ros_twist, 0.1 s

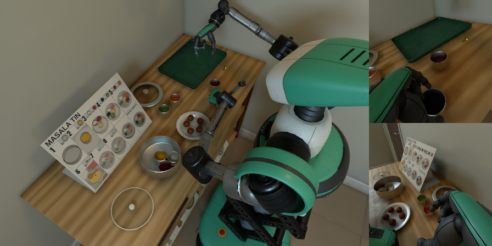R 504 -328 250, -39 47 -79, 77 63 -1, 37, tips 15 11 124, 15 82 126, 6 44 74, -10 40 66, -22 40 59. L 364 -278 41, -15 -37 -92, -93 38 0, 39, tips 15 -9 124, 15 -84 125, 6 -44 74, -10 -40 67, -21 -39 60. Base. Camera 103 533 999, 30 -50 -81, -86 -51 0

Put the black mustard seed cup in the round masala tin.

right_twist: {linear: {x: 0.000, y: 0.000, z: 0.000}, angular: {x: 0.00, y: 0.00, z: 0.00}}
right_gripper: {position: 0.037}
right_thumb: {thumb_x: 0.000, thumb_y: 0.000, thumb_z: 0.000}
right_index: {index_x: 0.000, index_y: 0.000, index_z: 0.000}
right_middle: {middle_x: 0.000, middle_y: 0.000, middle_z: 0.000}
right_ring: {ring_x: 0.000, ring_y: 0.000, ring_z: 0.000}
right_little: {little_x: 0.000, little_y: 0.000, little_z: 0.000}
left_twist: {linear: {x: 0.002, y: 0.000, z: -0.007}, angular: {x: 0.00, y: 0.00, z: 0.00}}
left_gripper: {position: 0.033}
left_thumb: {thumb_x: 0.000, thumb_y: -0.014, thumb_z: 0.000}
left_index: {index_x: 0.000, index_y: 0.023, index_z: 0.000}
left_middle: {middle_x: 0.000, middle_y: 0.000, middle_z: 0.000}
left_ring: {ring_x: 0.000, ring_y: 0.000, ring_z: 0.000}
left_little: {little_x: 0.000, little_y: 0.000, little_z: 0.000}
cmd_vel: {linear: {x: 0.000, y: 0.000}, angular: {z: 0.00}}
